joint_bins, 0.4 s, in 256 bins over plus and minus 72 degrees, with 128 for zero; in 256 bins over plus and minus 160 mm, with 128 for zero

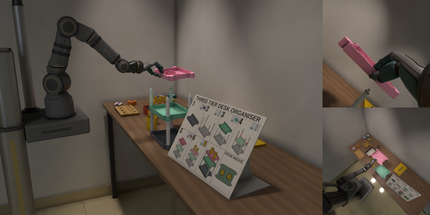R joints 34 9 29 127 -1 -35 -4, 578 -32 311, 69 -5 -72, 72 -5 69, 2, tips 13 31 104, 18 46 105, 4 45 105. Torso joints 571. Base. Camera -136 -1528 580, 42 87 -26, 90 -44 -2

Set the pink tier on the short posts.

128 128 128 128 128 128 128 0 128 128 128 128 128 128 128 128 128 128 77 57 128
